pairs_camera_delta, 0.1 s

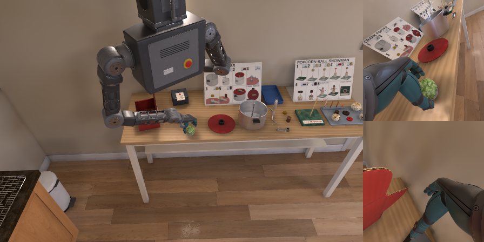R -152 -309 1796, 4 70 71, -54 -58 60, 96, tips 15 -12 123, 21 106 124, 4 106 125, -13 107 122. L 59 49 1646, 13 67 73, -74 55 -37, 72, tips 15 -3 125, 21 -90 126, 4 -90 125, -12 -91 122. Base. Camera 1221, -6 -72 -69

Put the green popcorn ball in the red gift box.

R: position x=+0 y=+0 z=+0 thumb thumb_x=+0 thumb_y=+0 thumb_z=+0 | L: position x=+1 y=+11 z=+10 rotation rx=-0.6 ry=-0.2 rz=-0.5 grip=-7 thumb thumb_x=+0 thumb_y=-8 thumb_z=+0 index index_x=+0 index_y=+4 index_z=+0 middle middle_x=+0 middle_y=+2 middle_z=+0 ring ring_x=+0 ring_y=+6 ring_z=+0 | base forward=+0 left=+0 turn_left=+0.0
